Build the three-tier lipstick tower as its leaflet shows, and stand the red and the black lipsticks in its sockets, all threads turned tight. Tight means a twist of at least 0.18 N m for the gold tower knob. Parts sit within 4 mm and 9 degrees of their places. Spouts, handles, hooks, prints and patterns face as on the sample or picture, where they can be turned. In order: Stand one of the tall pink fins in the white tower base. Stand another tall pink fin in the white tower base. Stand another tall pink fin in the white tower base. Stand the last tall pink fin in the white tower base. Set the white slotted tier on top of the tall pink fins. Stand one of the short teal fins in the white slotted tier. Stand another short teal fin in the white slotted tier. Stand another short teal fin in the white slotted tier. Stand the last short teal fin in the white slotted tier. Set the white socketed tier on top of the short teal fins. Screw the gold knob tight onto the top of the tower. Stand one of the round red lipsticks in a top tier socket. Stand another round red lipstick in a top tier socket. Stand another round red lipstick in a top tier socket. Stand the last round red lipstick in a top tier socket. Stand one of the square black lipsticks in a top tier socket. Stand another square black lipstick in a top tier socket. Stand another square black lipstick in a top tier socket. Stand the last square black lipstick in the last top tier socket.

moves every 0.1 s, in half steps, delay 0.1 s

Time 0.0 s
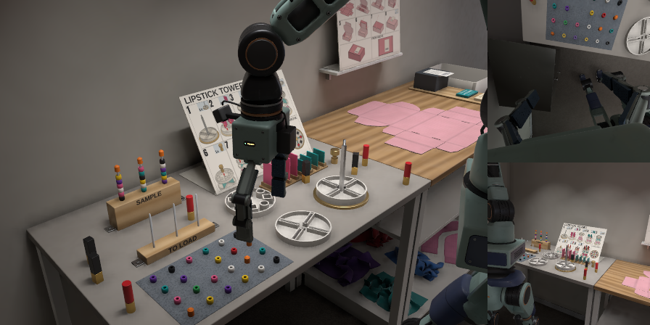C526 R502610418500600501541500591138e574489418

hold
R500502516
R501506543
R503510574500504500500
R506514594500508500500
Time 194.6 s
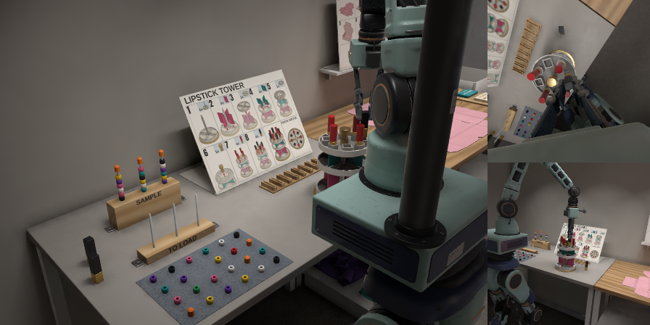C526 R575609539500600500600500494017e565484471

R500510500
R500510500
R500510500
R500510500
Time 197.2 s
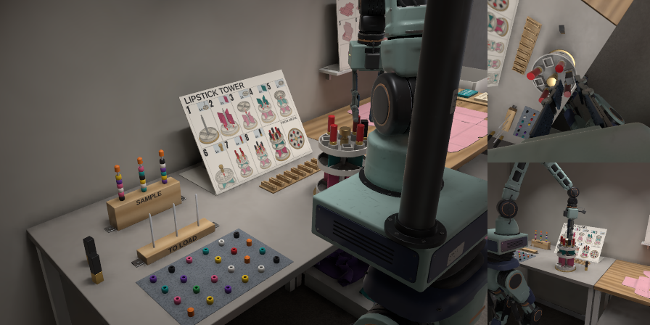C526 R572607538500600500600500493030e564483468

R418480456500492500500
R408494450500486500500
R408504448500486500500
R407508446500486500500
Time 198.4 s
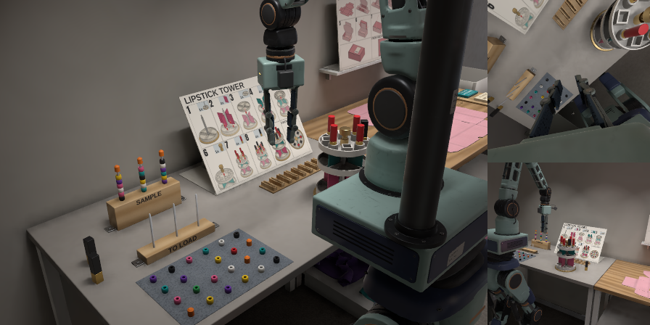C526 R512611506501600500597499523034e554482457

R408520450499488502500
R408520450499486502500
R409522452501486502500
R410522449501486502500
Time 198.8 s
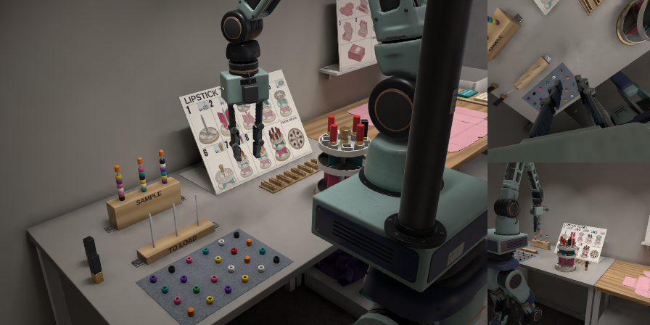C526 R491616495501600500595499532034e544484461

R410522449499486502500
R408524450499486502500
R408524450501486502500
R408524450501486502500
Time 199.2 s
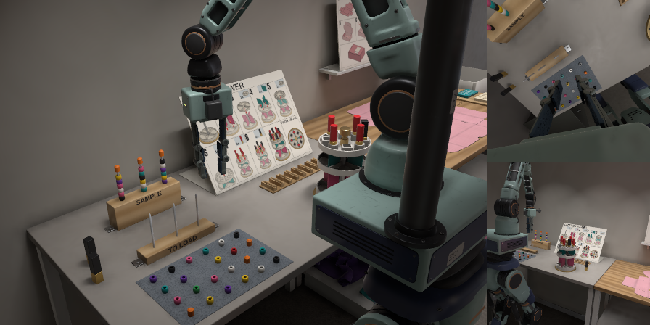C526 R471621485501600500591499542034e531490463

R410524449500486500500
R410526449498486501500
R408528450499486502500
R411528451501486502500
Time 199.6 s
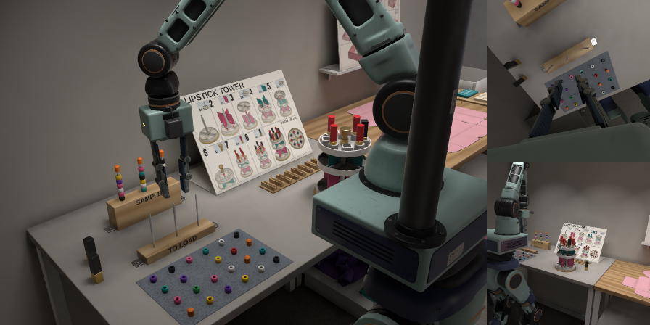C526 R451627474501600500586499551034e516499463

R408528450501486502500
R411530451501486502500
R411532451499486502500
R410534449499488502500
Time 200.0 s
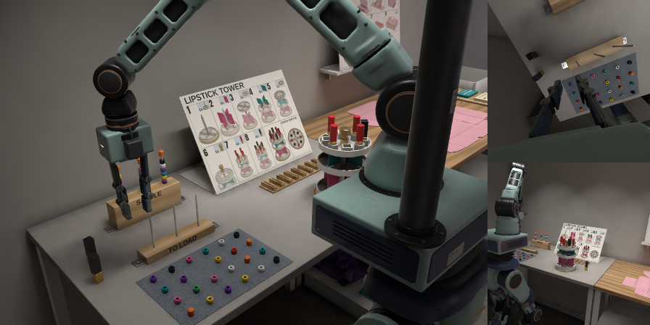C526 R431634463501600500580499560034e501511461

R413538453501488502500
R420542455501490502500
R442544468
R464538483
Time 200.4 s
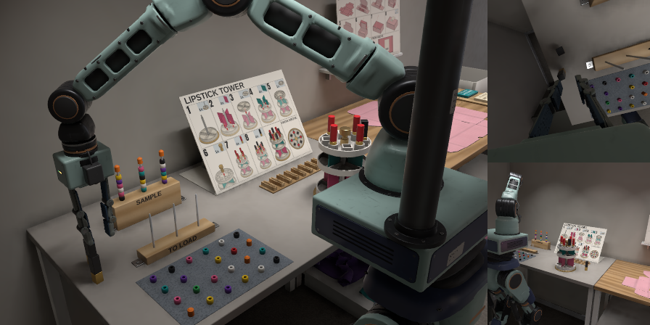C526 R414643454502600500576499565034e489527456

R486520495
R496506499
hold
hold
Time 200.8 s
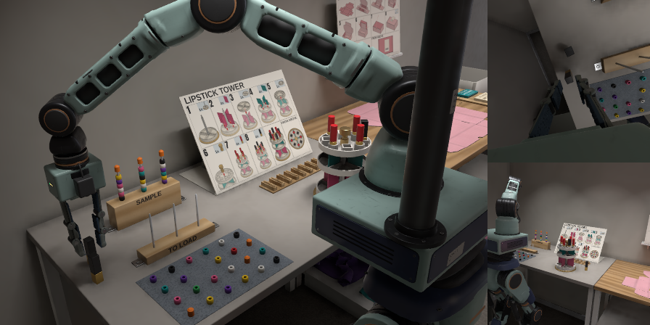C526 R412646454501600500576499565034e487529455

R502506499501488502500
R502514499501476502500
R502524499500476500500
R500532500500484500500
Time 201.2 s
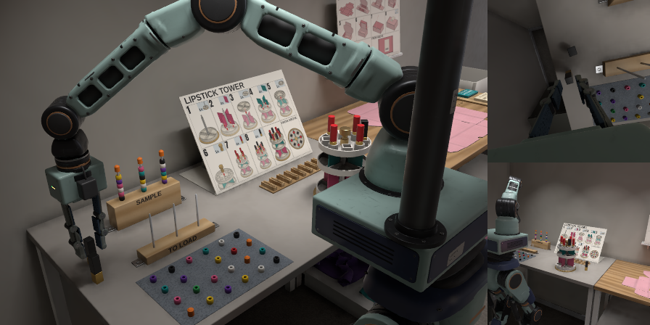C526 R413648453500600500567500574034e487530456

R500534500498492501500e491522513
R500528500
R501516502500498500500
hold
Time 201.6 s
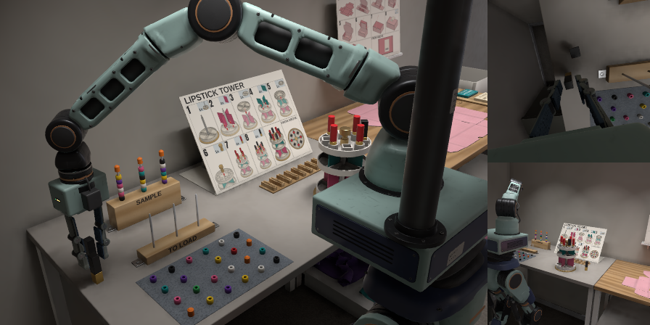C526 R413654454500600500564500577034e485534458

hold
R500500500500500500466
hold
hold
hold
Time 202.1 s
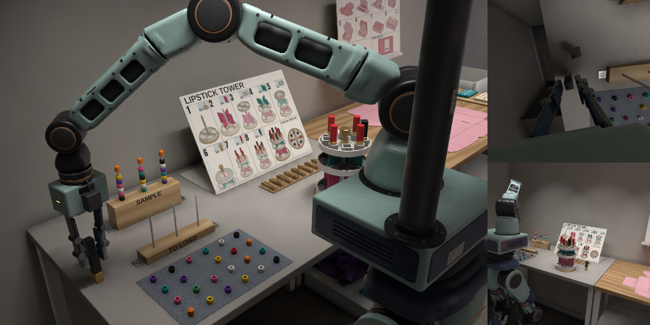C526 R413654453500600500563500577022e485534458

hold
hold
R500498500
R504482501
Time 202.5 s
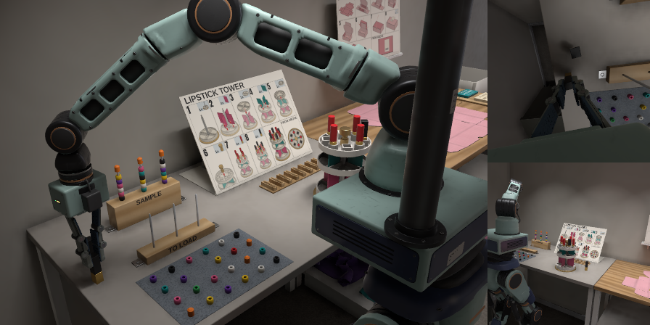C526 R413654453500600500563500577017e485534458

R514462507500502500500
R541450520500506500500
R569450535500510500500
R586454543500514500500
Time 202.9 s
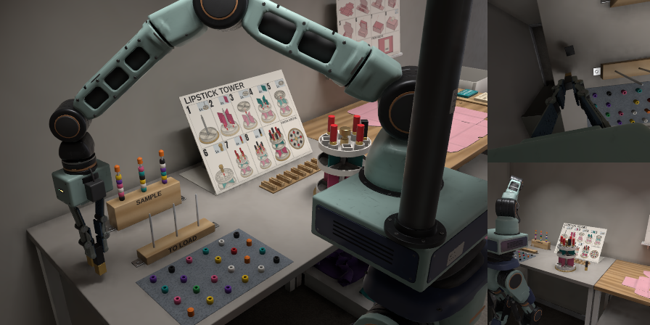C526 R419646456499600500566500575017e492522460

R593456546499516498500
R593460546499518496500
R593462546499520498500
R593464548499520498500
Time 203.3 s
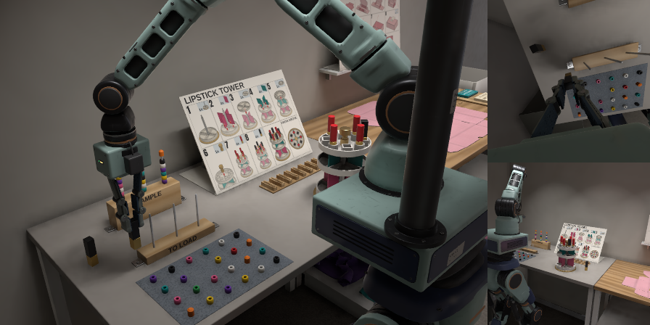C526 R438637466499600500575501567017e507506463

R594466550501518498500
R594468552501518498500
R592468550499518498500
R590468553499518498500
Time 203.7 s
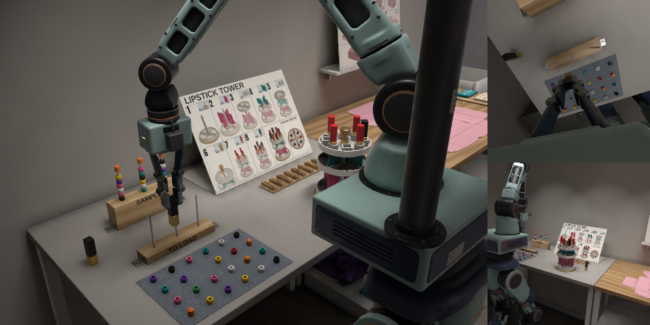C526 R459629476499600500583501555017e522494464

R589470553499518496500
R589470553499520498500
R587470556499520498500
R590470559499518498500
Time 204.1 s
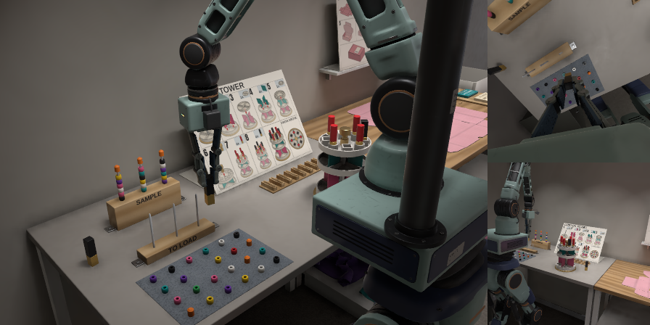C526 R479623487499600500590501543017e537487463

R586472558499518498500
R586472560501518498500
R587472562501518498500
R585474562499518498500
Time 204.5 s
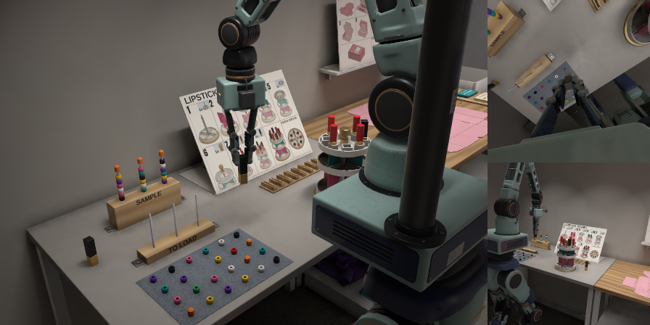C526 R498616500499600500595501530017e549483460

R583476563499520498500
R584476567502520499500
R581476565502518499500
R580476568499518498500
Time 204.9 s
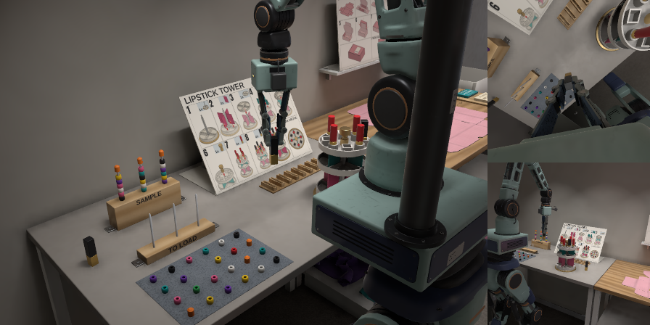C526 R517611513499600500599501516017e555482459

R581478570499518498500
R583482571501518498500
R581482570502518499500
R581486572500518500500
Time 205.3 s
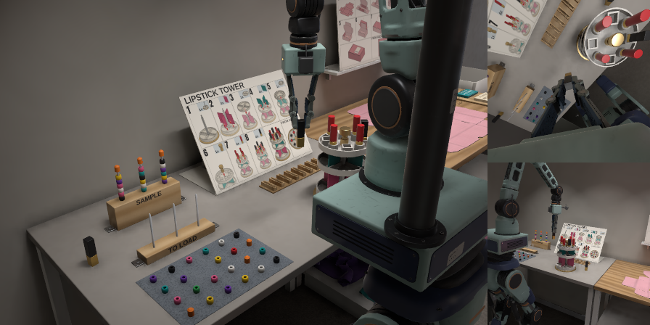C526 R535606528499600500600501502017e558482463

R576494569499514498500
R557512551501508498500e510512539
R532524529e508510531
R514518513
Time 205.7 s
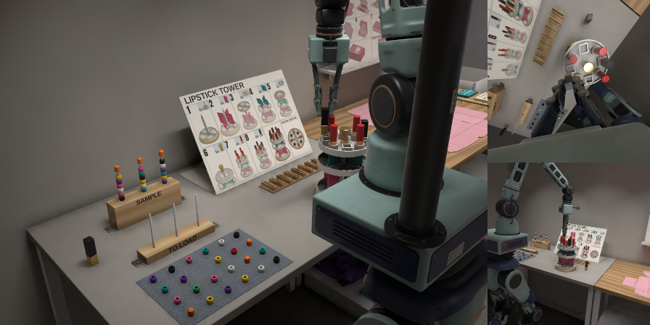C526 R550607540500600499600500493017e560485471

R503506503
hold
hold
hold
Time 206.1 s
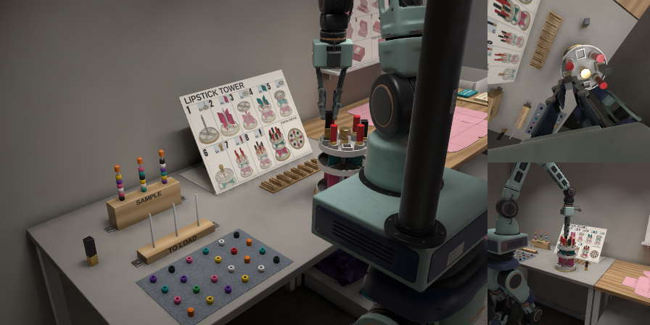C526 R551608541500600500600500493017e560485471

R496502501
R494506502499500498500
R496508501
R500508500
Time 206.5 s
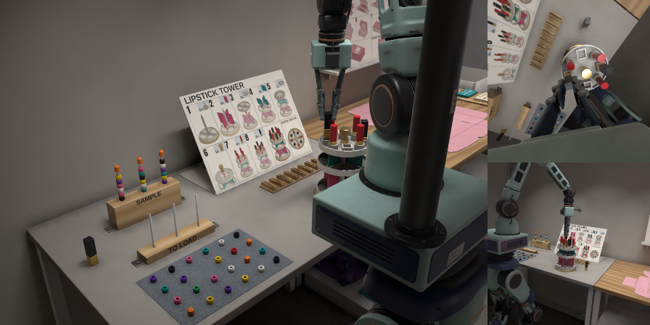C526 R550609542501600500600499494017e559485472

R502510499
R500510500
R500510500
R500510500
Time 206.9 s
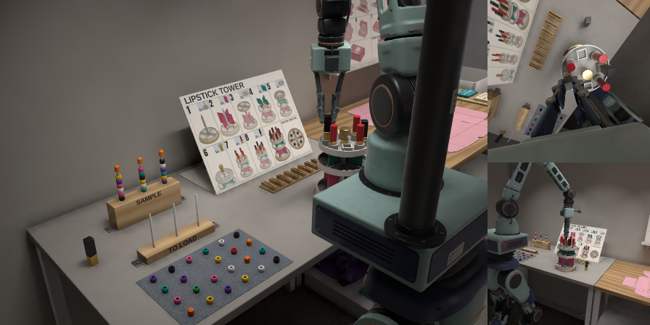C526 R551611542501600500600499494017e559486474

R500512500
R500512500
R500510500
R500510500
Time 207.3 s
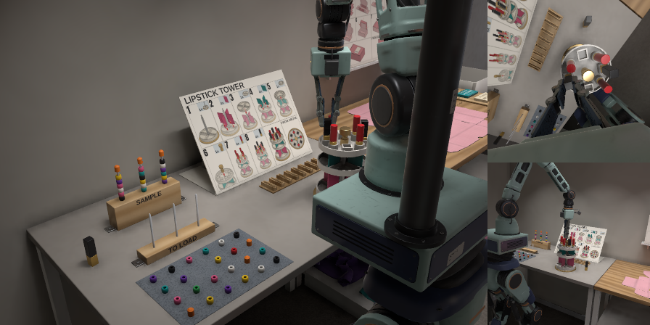C526 R551614542501600500600499494017e559486475

R498510501
R498510501
R500500500
hold
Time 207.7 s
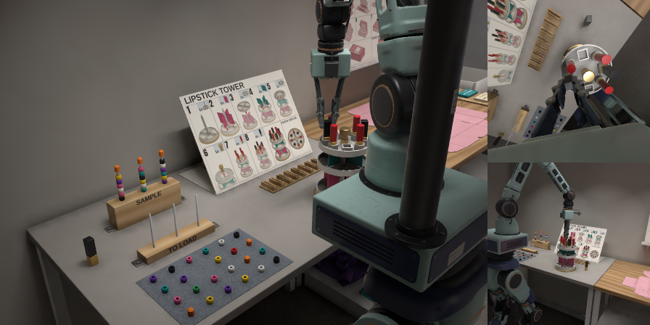C526 R551614541501600500600499494017e559486475

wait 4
R498500501500500500513
hold
hold
hold
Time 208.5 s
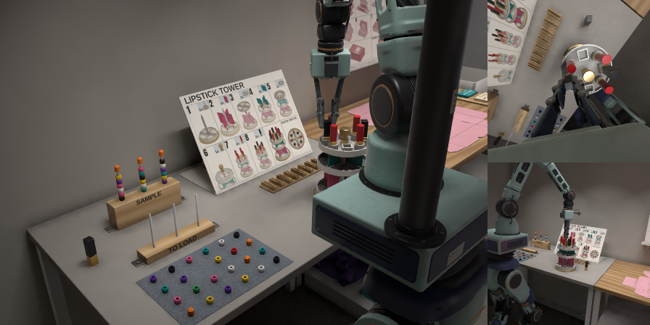C526 R550614542501600500600499493017e559486475

hold
hold
hold
hold
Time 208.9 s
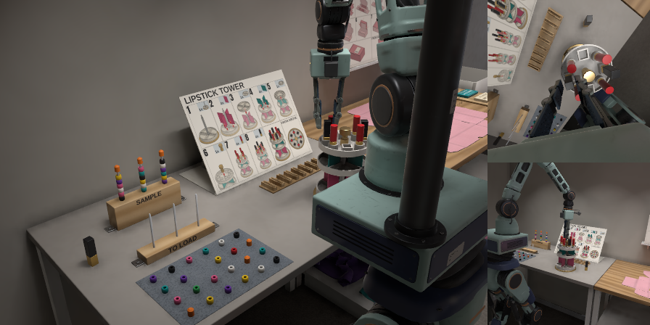C526 R550614542501600500600499494030e559486475

R500498500
R502480499
R498458499
R471456483500498500500
R437470467500494500500
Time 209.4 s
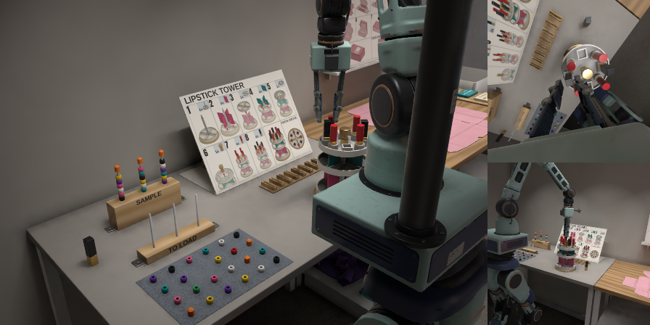C526 R548608540500600500600500494030e559484470

R415490454499488498500
R411502451499484498500
R406510450500482500500
R406514450499480502500
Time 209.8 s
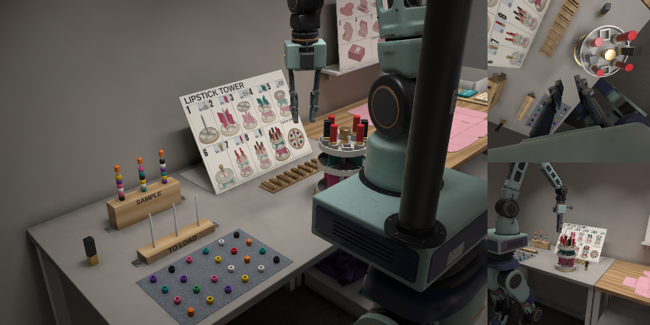C526 R528607530502600501600498505030e555483466

R407516452499480502500
R404518449500480500504
R406518448500480500500
R406520450499480502500
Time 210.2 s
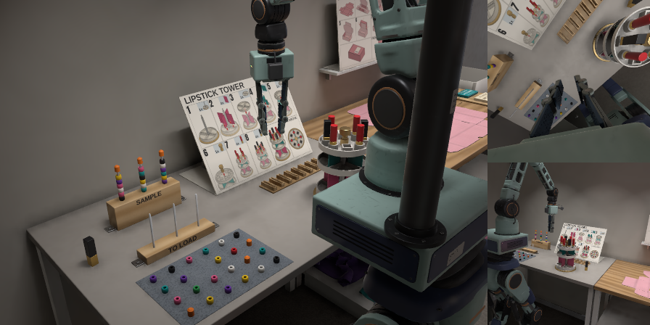C526 R508611520502600500598498520034e549485466

R405520453499482502500
R404520451501482502500
R408520450501480502500
R408522450499480502500
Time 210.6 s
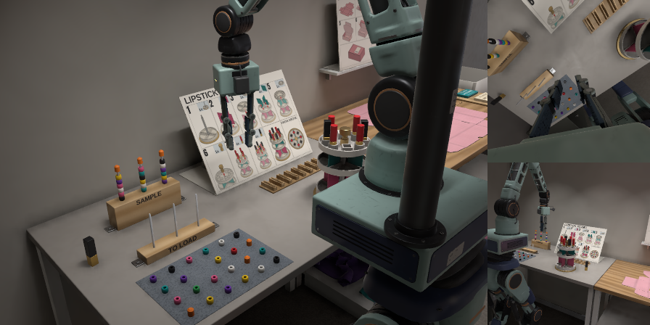C526 R487615510501600501594499534034e540488468

R407524452499480502500
R407524452501480502500
R407522452501480502500
R406524450500482500500
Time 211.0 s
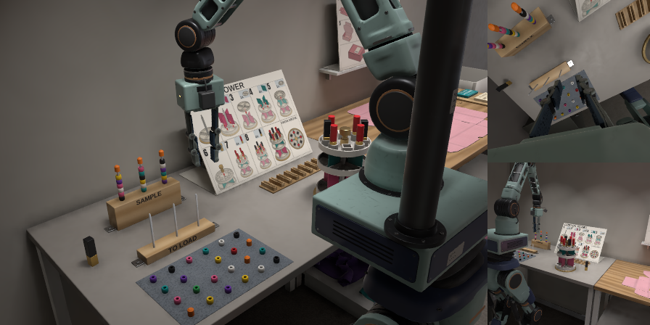C526 R466620499501600500588499548034e527494470

R406526450500482500500
R406526450501480502500
R409526452499480502500
R407528452499480502500
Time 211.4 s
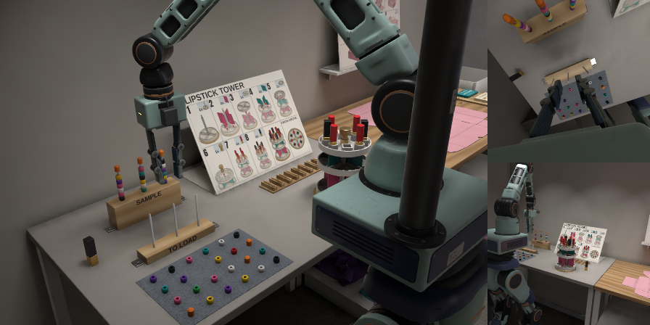C526 R445626489501600500580499560034e513503470

R409528452501480502500
R408528450501480502500
R409532452501480502500
R407536454499482502500
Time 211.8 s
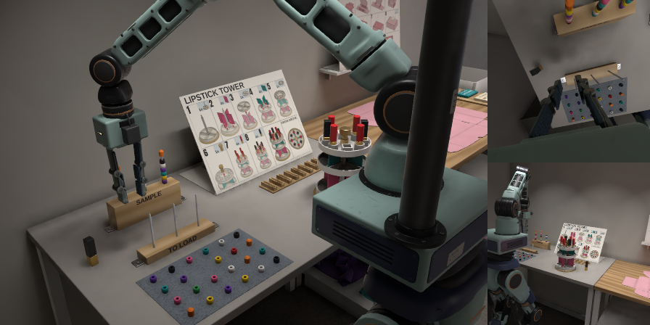C526 R425633479501600500570499571034e499516468

R409538454499482502500
R414540457501484502500
R435544466501490504500
R459544480
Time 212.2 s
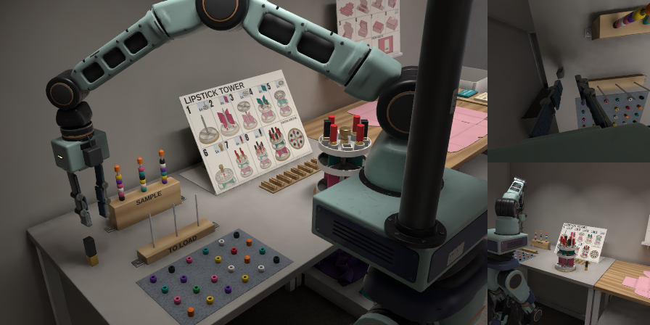C526 R408642470501600500562499579034e487534463

R482526494
hold
hold
R501498502500500500500
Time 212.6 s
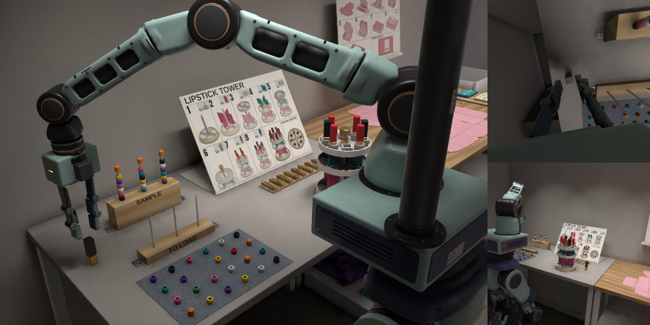C526 R405645469500600500562500579034e485538462

hold
hold
R501518498500502500500
R501534498500506500500
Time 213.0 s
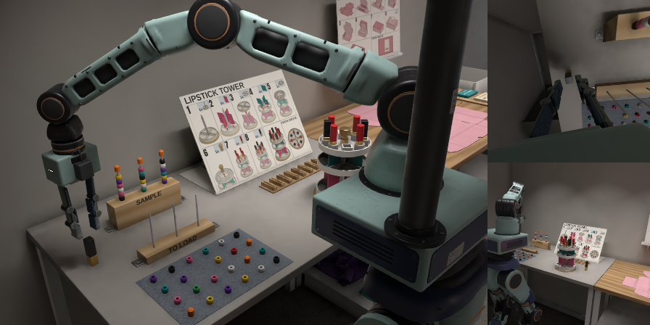C526 R405646469500600500562500578034e485538462

R499544498
R500538500
R500524500
hold
